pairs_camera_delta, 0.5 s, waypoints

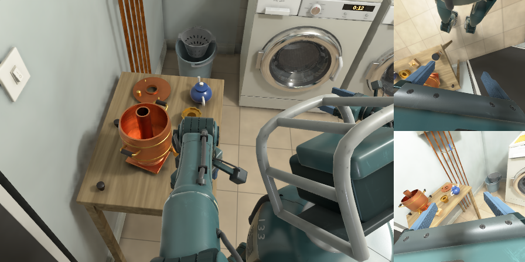R 423 -110 1088, -68 -39 62, 73 -41 55, 110. L -1 136 737, -2 62 79, -62 61 -49, 110. Base. Camera 1074, 2 -62 -79

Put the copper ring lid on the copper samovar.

R: position x=+0 y=+0 z=+0 | L: position x=+0 y=+0 z=+0 | base forward=-2 left=-88 turn_left=+5.5
